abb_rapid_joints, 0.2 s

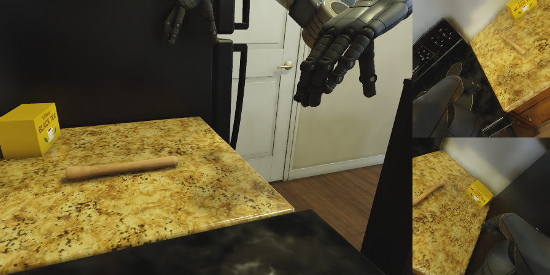R joints -39 67 56 99 -43 -96 -37, 551 -200 234, 0 0 -100, 100 0 0, 96, tips 15 -12 123, 21 106 124, 4 106 125, -13 107 122, -28 104 102. L joints 58 54 -66 121 39 -97 37, 458 218 181, 0 0 -100, -100 0 0, 96, tips 15 12 123, 21 -106 124, 4 -106 125, -13 -107 122, -28 -104 102. Torso joints 686. Camera 764 540 267, -30 -88 -37, -95 32 1
T_ROB_R: MoveAbsJ [-39.1,67.5,56.5,99.3,-42.9,-96.4,-37.3], vmax, fine, tool0;
T_ROB_R: g_MoveTo 96.0;
T_ROB_R: Set_thumb [14.9,-12.0,123.1];
T_ROB_R: Set_index [21.1,105.6,124.2];
T_ROB_R: Set_middle [3.9,106.3,125.3];
T_ROB_R: Set_ring [-12.6,106.7,121.6];
T_ROB_R: Set_little [-28.2,104.3,102.2];
T_ROB_L: MoveAbsJ [57.7,53.8,-66.5,120.7,38.7,-97.4,37.2], vmax, fine, tool0;
T_ROB_L: g_MoveTo 96.0;
T_ROB_L: Set_thumb [15.0,12.0,123.1];
T_ROB_L: Set_index [21.1,-105.7,124.2];
T_ROB_L: Set_middle [4.0,-106.2,125.3];
T_ROB_L: Set_ring [-12.5,-106.9,121.5];
T_ROB_L: Set_little [-28.1,-104.4,102.2];
Set_torso [686.0];

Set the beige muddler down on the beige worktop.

T_ROB_R: MoveAbsJ [-38.8,68.3,55.8,99.1,-43.4,-97.0,-37.2], vmax, fine, tool0;
T_ROB_L: MoveAbsJ [57.1,54.7,-65.8,120.8,39.5,-98.0,37.6], vmax, fine, tool0;
Set_torso [660.5];
